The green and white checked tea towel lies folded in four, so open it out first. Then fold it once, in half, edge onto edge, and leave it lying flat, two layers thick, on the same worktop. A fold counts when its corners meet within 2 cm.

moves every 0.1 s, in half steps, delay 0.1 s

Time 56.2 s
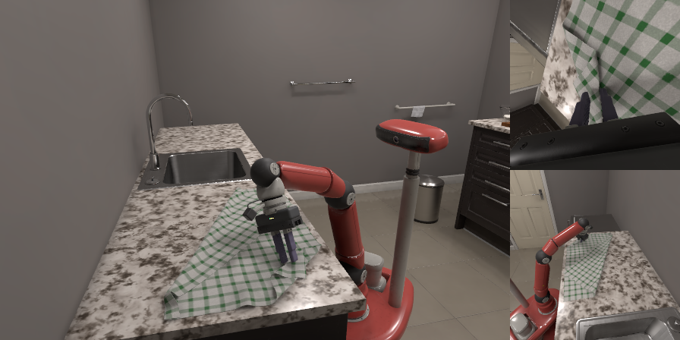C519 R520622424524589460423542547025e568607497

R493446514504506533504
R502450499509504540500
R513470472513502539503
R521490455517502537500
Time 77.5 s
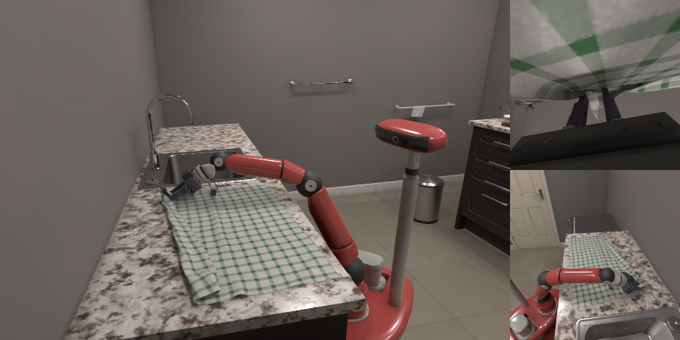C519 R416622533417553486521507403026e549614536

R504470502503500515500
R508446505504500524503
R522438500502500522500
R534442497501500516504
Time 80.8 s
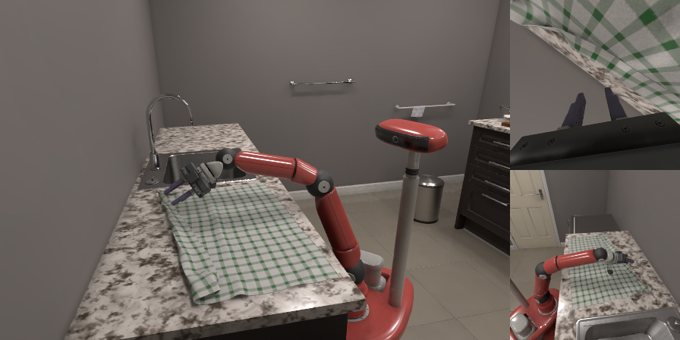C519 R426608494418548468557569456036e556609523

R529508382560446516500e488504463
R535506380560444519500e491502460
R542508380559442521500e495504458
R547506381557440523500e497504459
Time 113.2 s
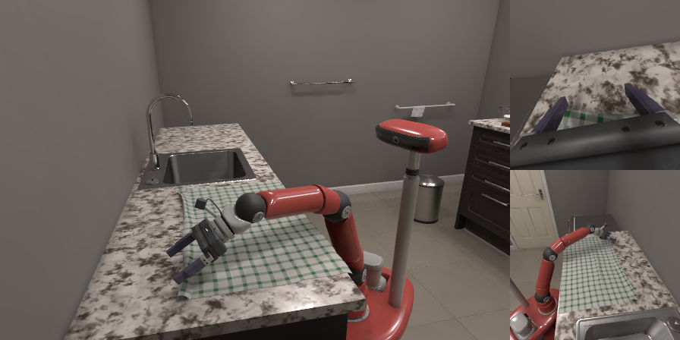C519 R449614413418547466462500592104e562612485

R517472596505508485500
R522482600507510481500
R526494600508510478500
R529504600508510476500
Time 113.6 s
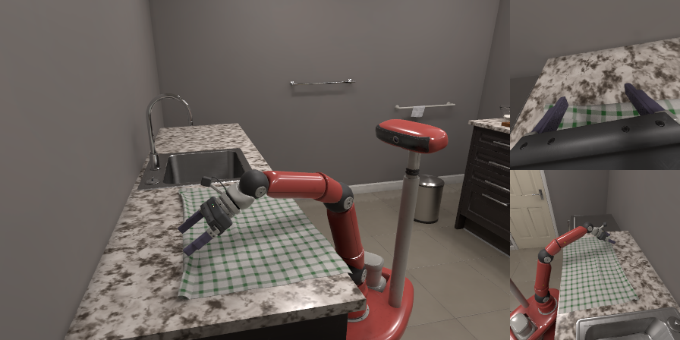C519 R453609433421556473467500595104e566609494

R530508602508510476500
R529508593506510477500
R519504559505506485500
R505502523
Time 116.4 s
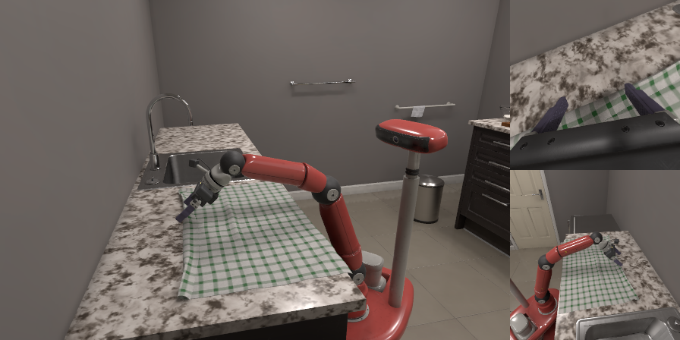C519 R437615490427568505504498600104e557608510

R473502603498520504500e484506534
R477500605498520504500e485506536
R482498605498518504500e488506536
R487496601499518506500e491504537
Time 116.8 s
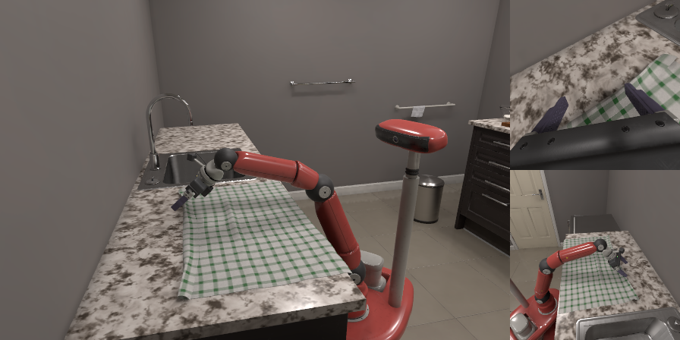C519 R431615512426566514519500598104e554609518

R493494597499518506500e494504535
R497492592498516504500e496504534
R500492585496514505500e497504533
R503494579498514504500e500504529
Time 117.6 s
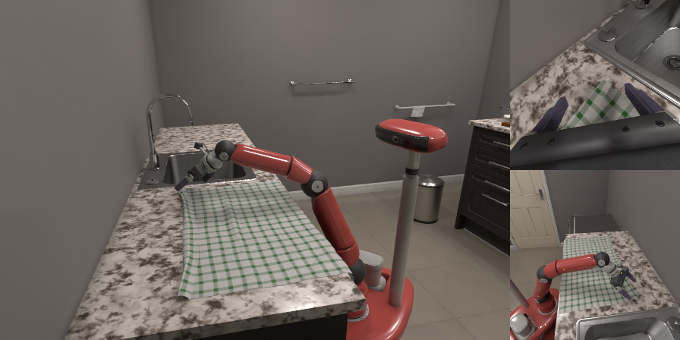C519 R429614545427563526537505593104e553611529

R503496519e500502507
hold
hold
hold
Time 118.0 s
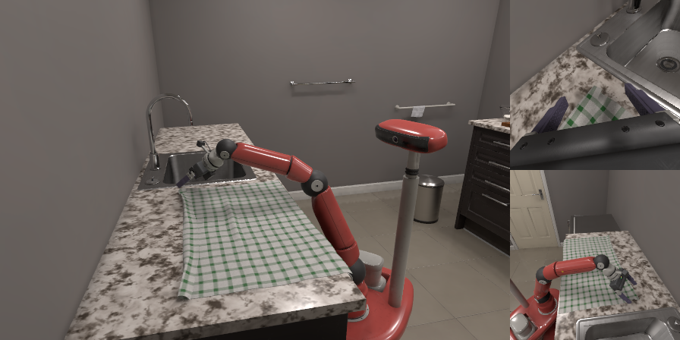C519 R430613549427562528540506592104e553611530

hold
hold
R503498498
hold
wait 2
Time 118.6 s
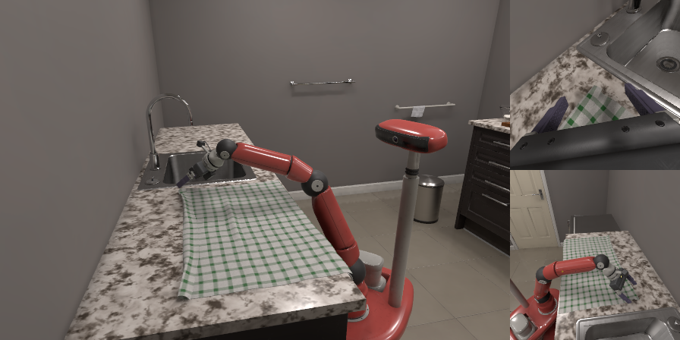C519 R430613549427562528540506592104e553611530

R494502502497512507460
R483508504494524513460
R479512501494526513460
R484514501496522512460
R489516502497514509469
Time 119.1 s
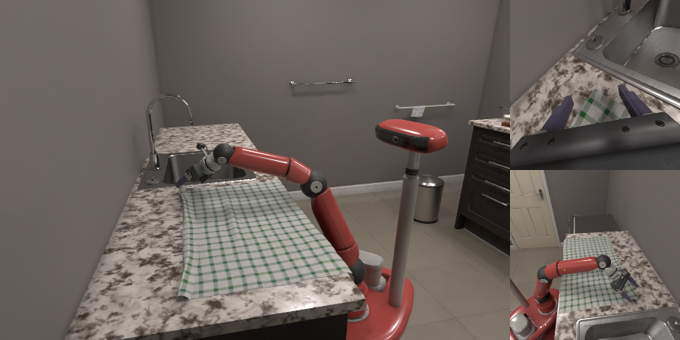C519 R427615549427558535550511586076e552611528

R495518503
R497520502
R498520501
R500512500
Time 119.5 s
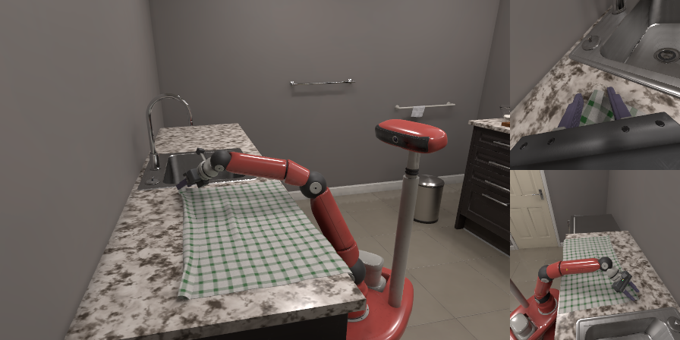C519 R425619550427556539555515582045e551611527

hold
hold
hold
R502500499
R502502499
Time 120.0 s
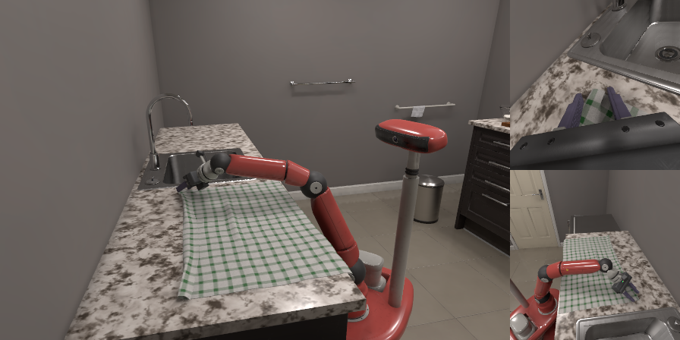C519 R425621550427556539555515582045e552611527

R496502498
R492498495
R488498493
R490498495
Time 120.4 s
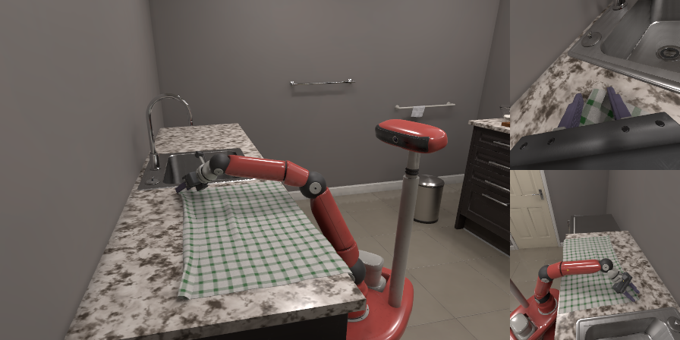C519 R423622549427556539555515582045e550612527

R491496497
R491492497
R490490499
R491490501
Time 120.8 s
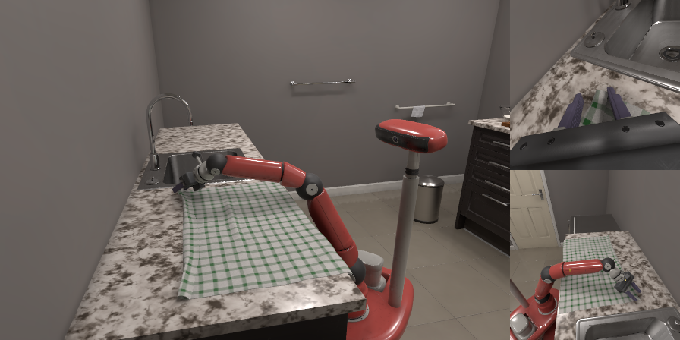C519 R420621548427556539555515582045e546613527

hold
hold
R502498499500500500500
hold
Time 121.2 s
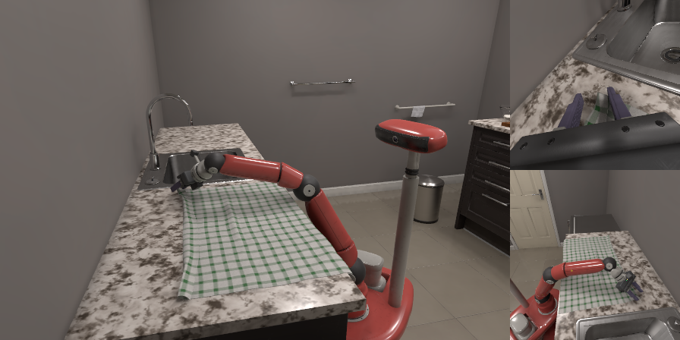C519 R419620548427556539555514582045e545614527

hold
hold
R508490505498494504486
R511484510495488510500
R509478511494486513500
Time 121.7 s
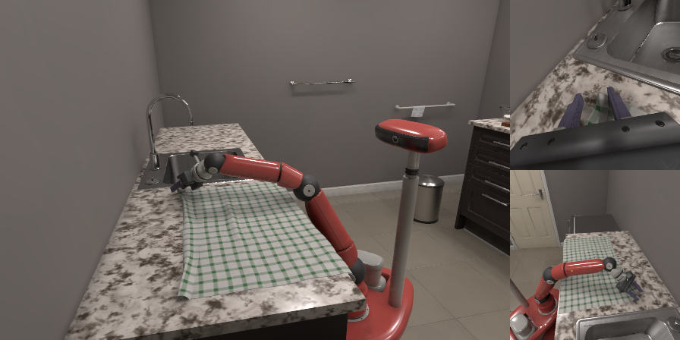C519 R420619549425555536553516583032e548613529

R501480502494484513500
R493482497493484512500
R492484495495486510500
R490488495495490508500
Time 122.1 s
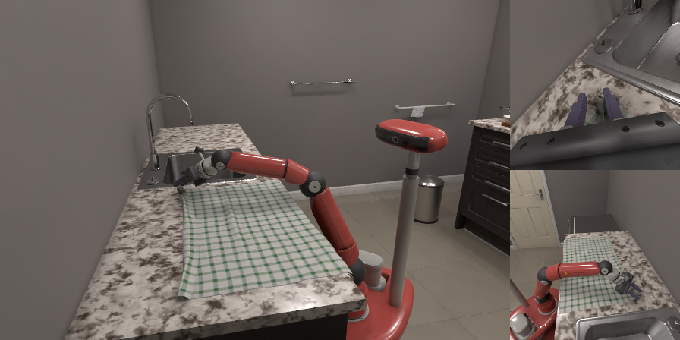C519 R419616549417550525541524588031e552612531

R488492493497492507500
R487496494
R490498495
R494500494500498500500
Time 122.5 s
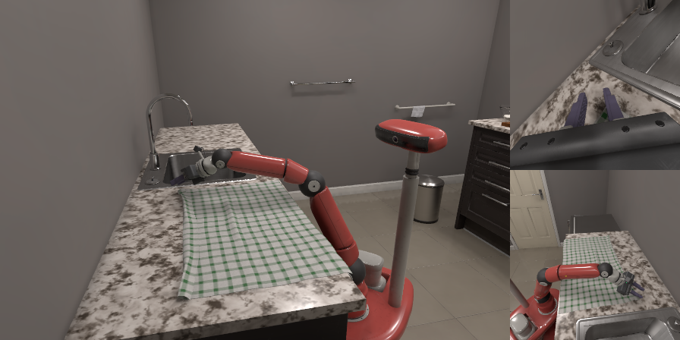C519 R417614548414547521536527589031e550613532

hold
hold
hold
R514502507509500492518
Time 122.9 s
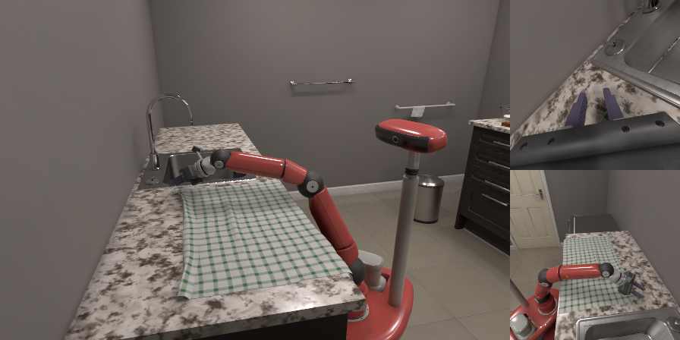C519 R416615548414547520536527589031e550613532

R526508514520500483500
R531510515525500477500
R528512513525500477500
R520518509520500483500
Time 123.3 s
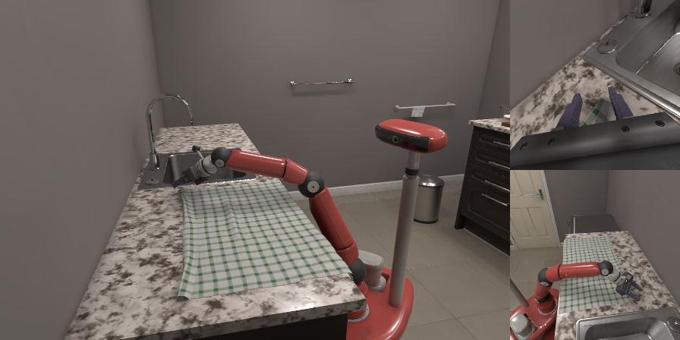C519 R421617551421555528538507592049e550612531

R510520505511500488500
R507514503
R503504501502500499500
hold
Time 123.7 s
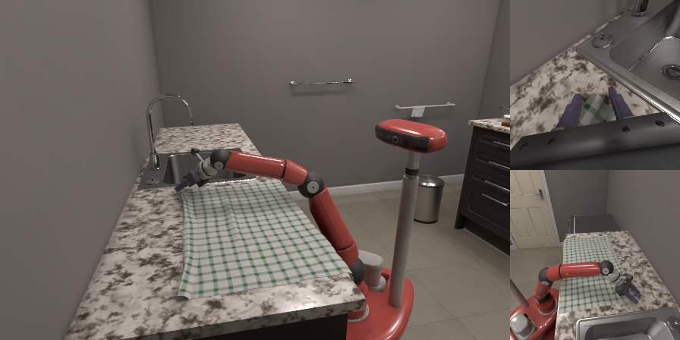C519 R422620551425558531538500592049e550612531

hold
hold
R503502501
R503506501e501500509
R503506501
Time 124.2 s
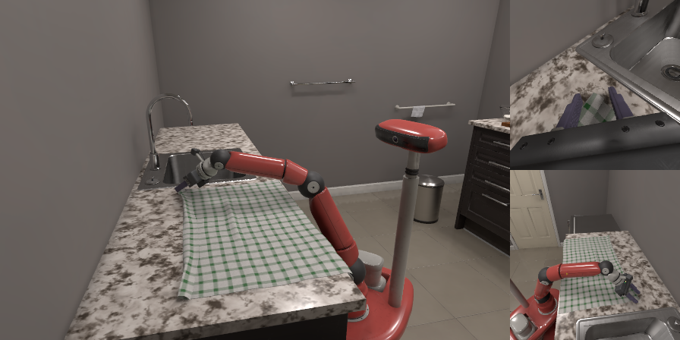C519 R422620551424558531538500592049e550612531

R502508499
R502506499
R502504499
R503502501
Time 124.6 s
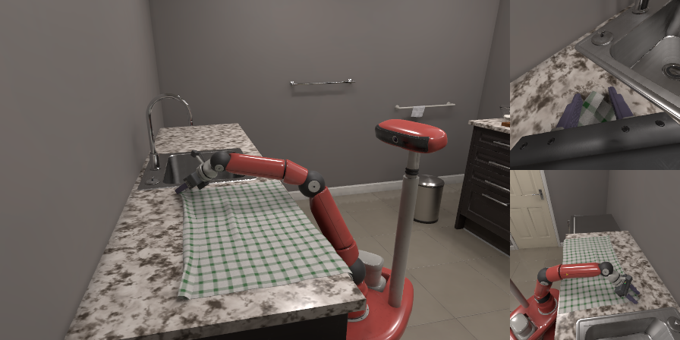C519 R422622551424558531538500592049e551612532

R502502499
hold
hold
hold
R503492501500502500500
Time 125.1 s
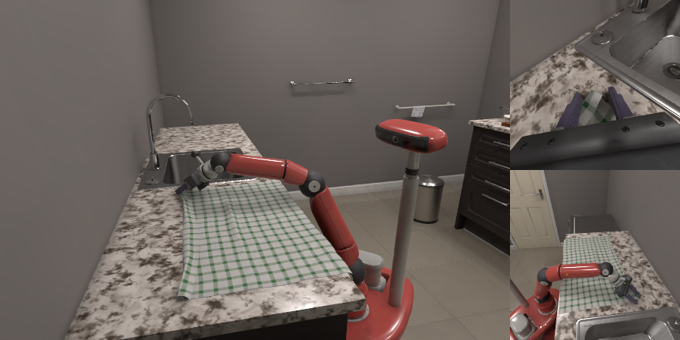C519 R422623551424557531538500592049e551612531

R503484501500504500494
R503482498500506500500
R505484497500508500500
R505492497499510498500
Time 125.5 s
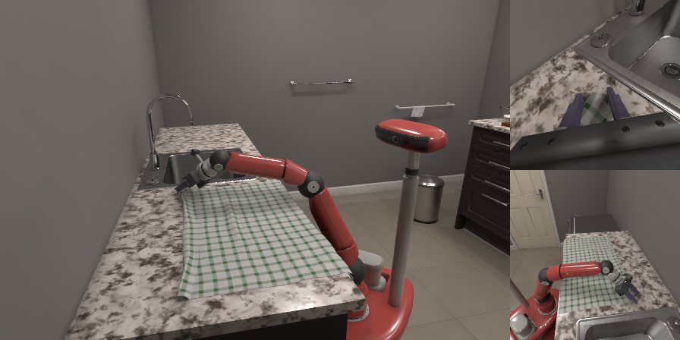C519 R423620551425558533541500591043e550612531

R505500497499508498500
R505508497
R504510500
R503510501
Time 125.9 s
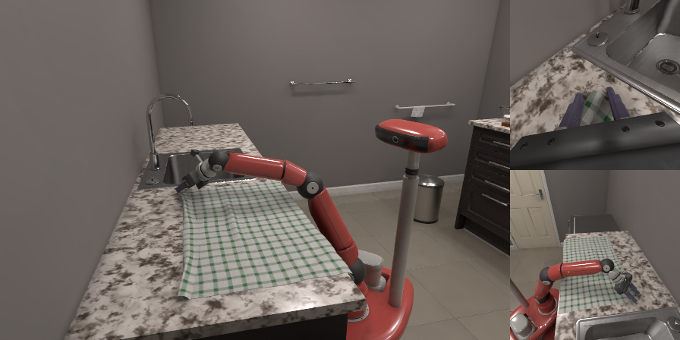C519 R423621550428559536545500589043e549613530

R502508499
R502504499
R503502501
hold
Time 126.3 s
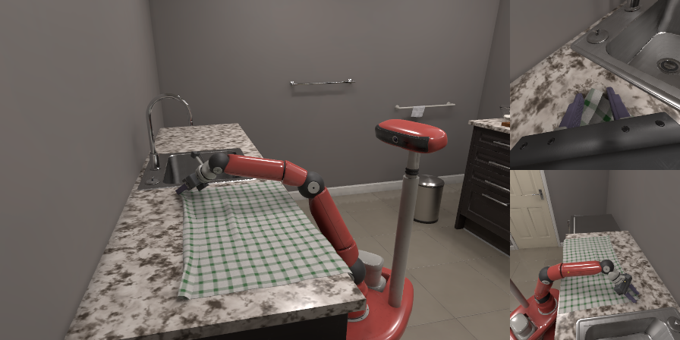C519 R423623550427558536545500589042e550612529

hold
hold
R502500499507500496500
R502498499513500494494
R501498497511500495500
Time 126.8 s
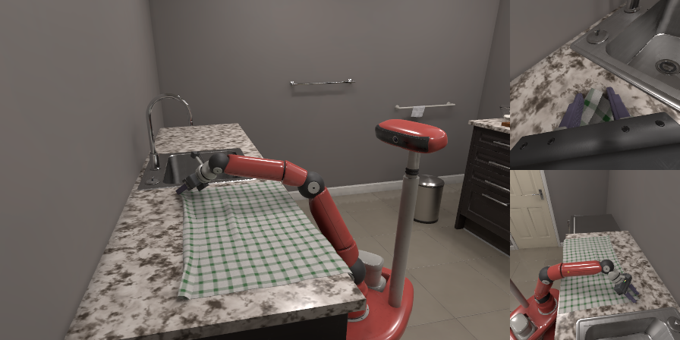C519 R423623550428558538545497589042e550612529

R501500497
hold
R499502498
R499502498494498502500
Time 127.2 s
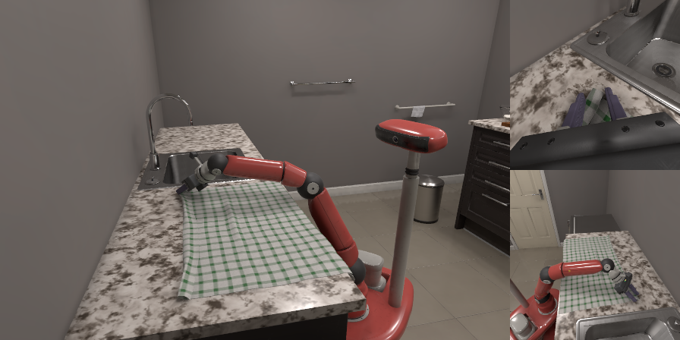C519 R423623550429558540545494589037e549612528

R500504500489494505500
R500504500492488503500
R500502500497486499500
R500502500499490498500
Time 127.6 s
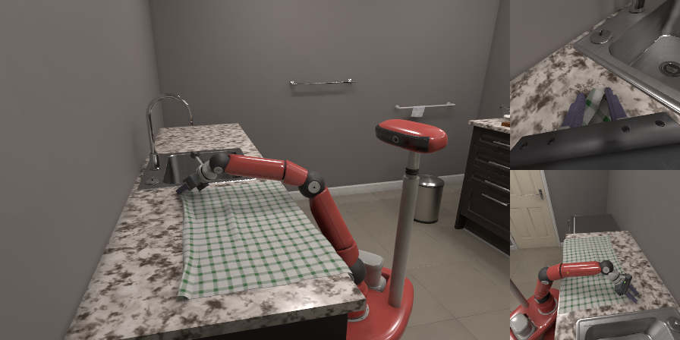C519 R423623550425558532539499592037e550612530

hold
hold
R502502499500500500500
hold
hold
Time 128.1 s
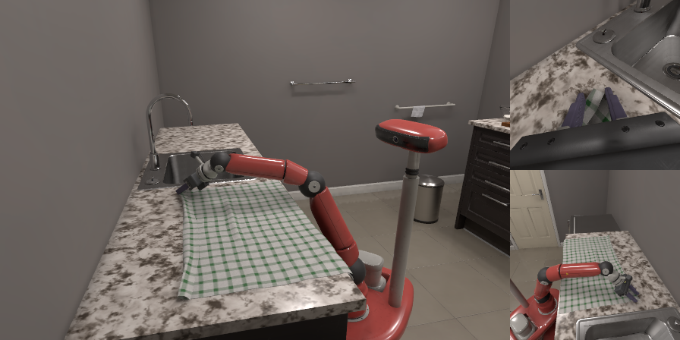C519 R422623550425558531537499593036e551612531

R500500496503498498500
R499500491507496496490
R497500488
R497500488502498499490
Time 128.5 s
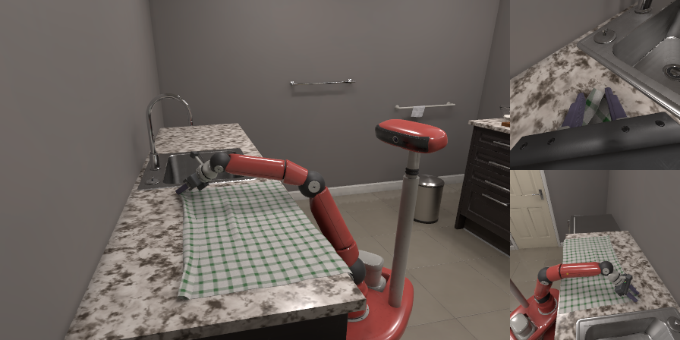C519 R422623549425558531536496593027e550612530

R497498488500500500490
R498496489498500501490
R498496494497500502492
R502496499495500503495
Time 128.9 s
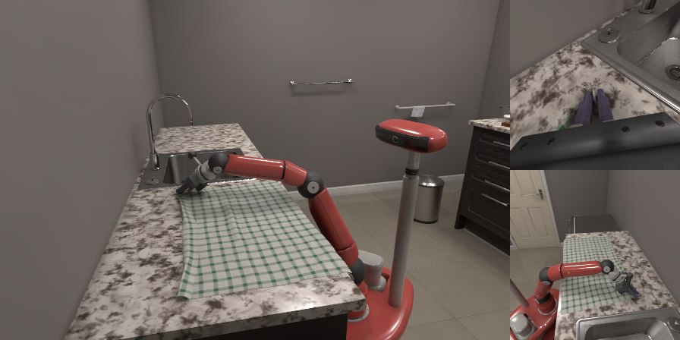C519 R421623547425558531536497593007e549612530

hold
R502496499498500501495
hold
hold
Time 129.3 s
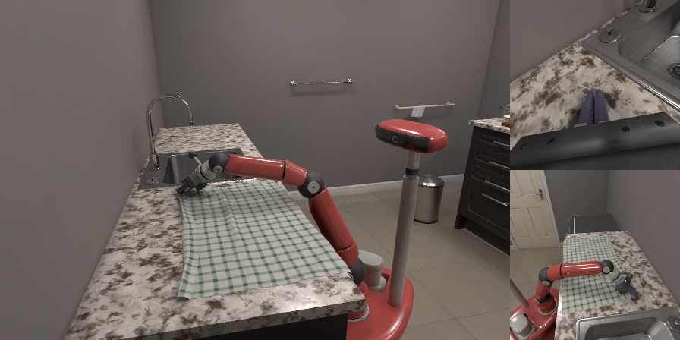C519 R421622547424558530536499593002e550612530

R503498501
R503494501
R502476506500498507500
R498458511500498514500
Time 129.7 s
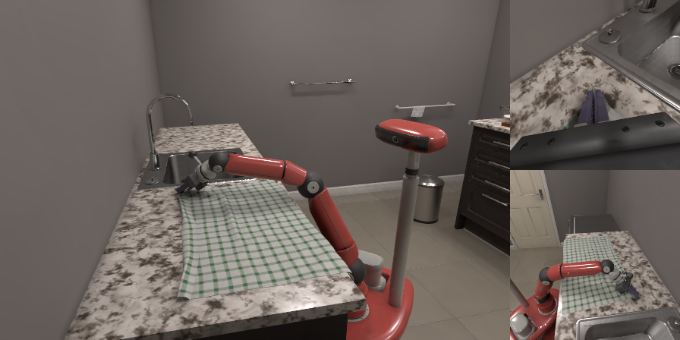C519 R421621547423557529535500594002e550612530

R498448516501498516500
R496448517501498516500
R496448519501496516500
R496454519500496514500
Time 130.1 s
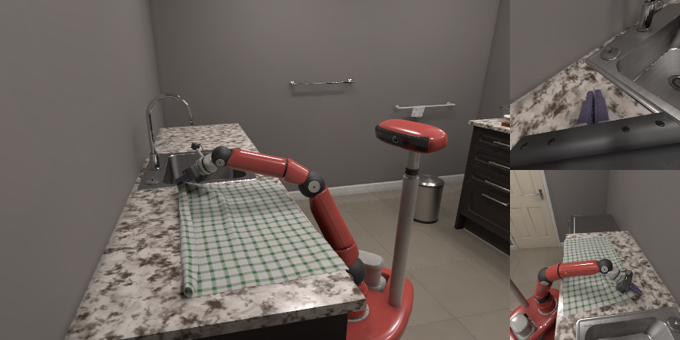C519 R420610551417548528533503594002e551612531

R498470511
hold
R502498499
hold
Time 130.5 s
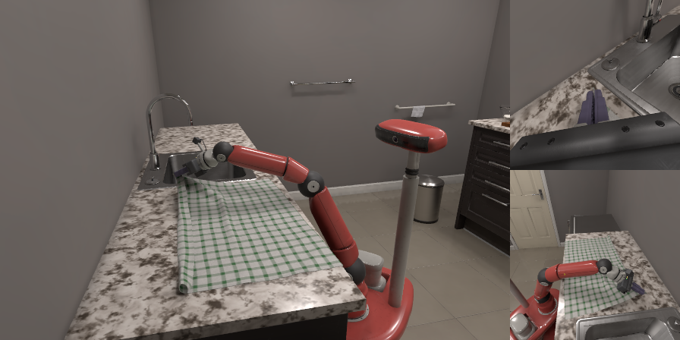C519 R419607552415545527532505595002e550612532

hold
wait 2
R535492503499506491500
R569488508496512483500
R586484509496516479500
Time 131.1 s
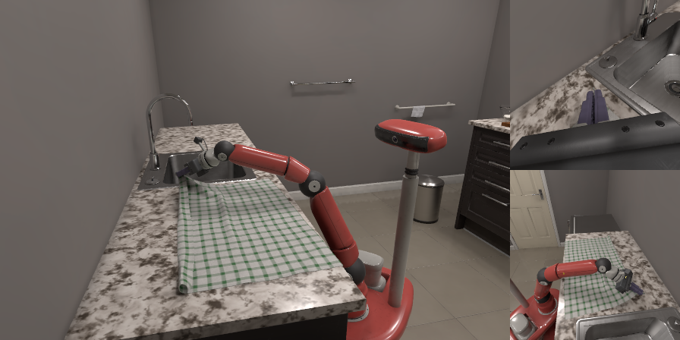C519 R423606553417548529535504594002e551612531

R584490508496516479500
R581498507496516479500
R583502506495516482500
R583510504492516484500
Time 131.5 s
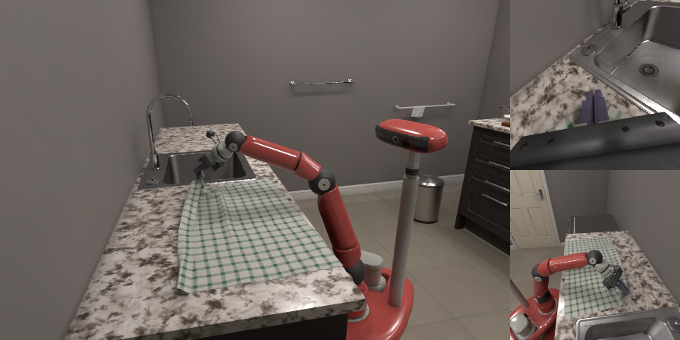C519 R441605554429560536546501589002e559608528

R583514504491516487500
R583518504492518488500
R584520501492518488500
R584522501492518488500
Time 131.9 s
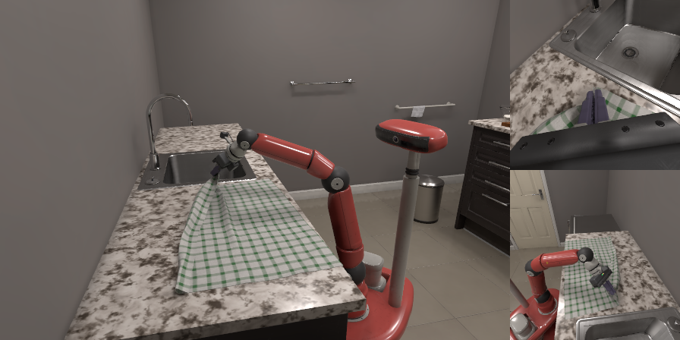C519 R458608555439569540556501583002e570605523

R577520501492516488500
R548512500495510492500
R517504501
hold
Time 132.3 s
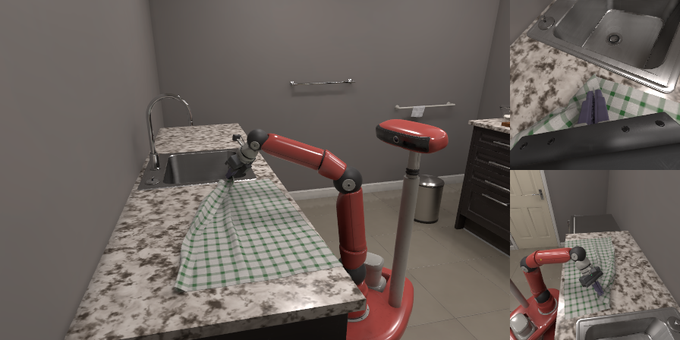C519 R471612555448574542563500578002e580603517

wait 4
R500500500
hold
hold
hold
R528496506499504498500
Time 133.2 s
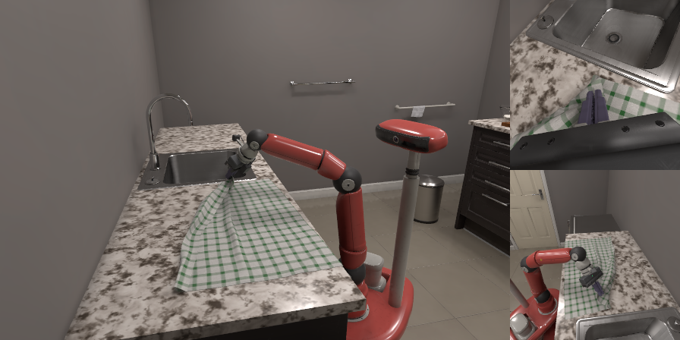C519 R470612555448574542563500578002e579603518

R555494512497506495500
R571494514494508494500
R568498513494508494500e533500469
R567504516496508493500
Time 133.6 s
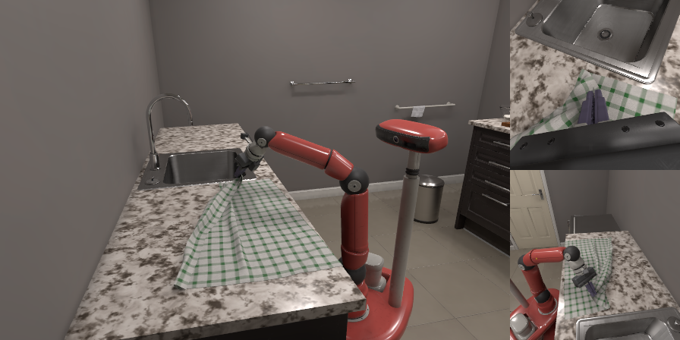C519 R483611558452577542567501574002e586603513

R569510515496508493500
R568514513494506494500
R562514515495506496500
R538508511498504497500
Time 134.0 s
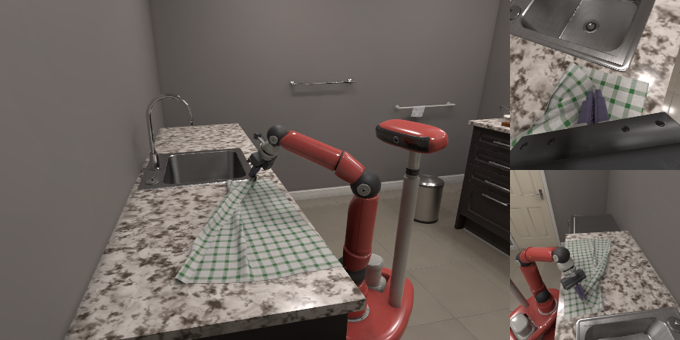C519 R497614561457580542570500571002e594604506

hold
R500502500
hold
R500500500
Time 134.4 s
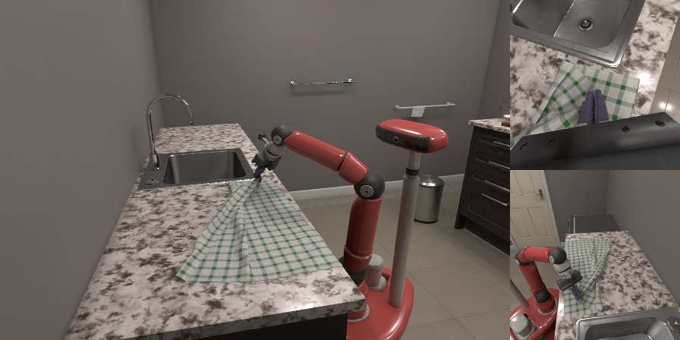C519 R498614562458581542571500571002e595604505

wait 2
R502510503492500505500
R506524506485500510500
R509530506480500513500
R509528506480502513500
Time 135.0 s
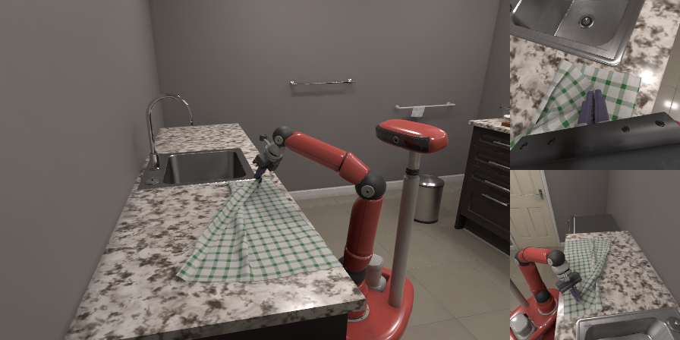C519 R499617562455582536570508571002e597604504

R505518504487502509500
R501508502
hold
hold
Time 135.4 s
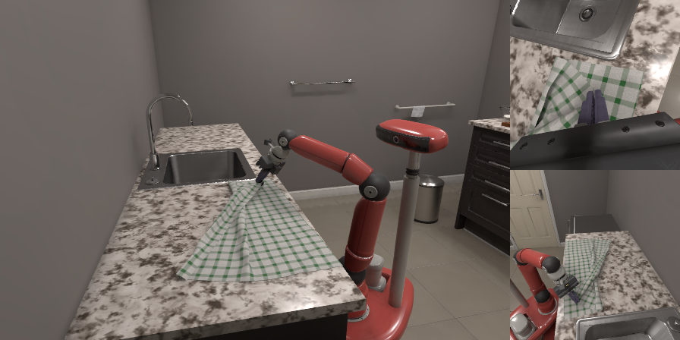C519 R500620563451582530570517569002e598605504

hold
hold
R498502501
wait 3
R498500501500500500522
hold
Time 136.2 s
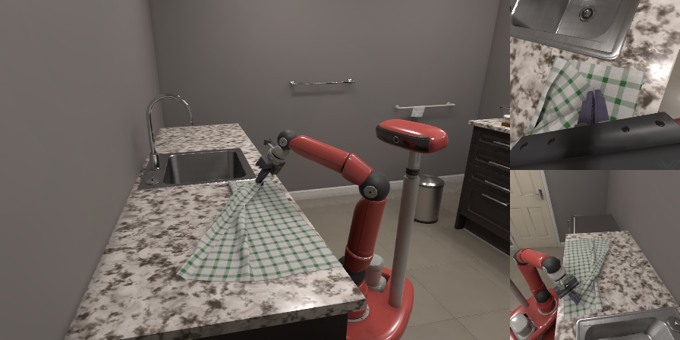C519 R500621563451582530570517569002e598605504

hold
hold
R498486494501492494507
R497454485506476484500
